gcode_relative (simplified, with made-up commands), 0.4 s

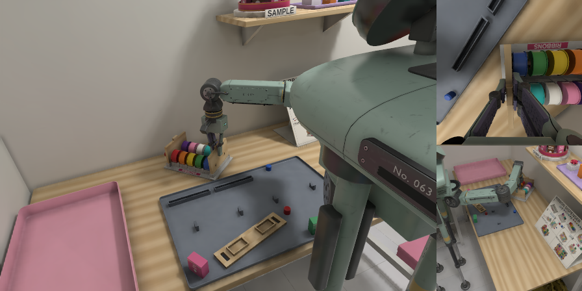R 759 149 90, -2 0 -100, 73 68 -1, 10. Base. Camera -148 392 668, 83 -23 -51, -30 -95 -7

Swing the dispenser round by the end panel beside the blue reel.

G91 G1 X-12.2 Y28.5 Z0.4 A-0.1 B0.5 C-11.0 S0.0
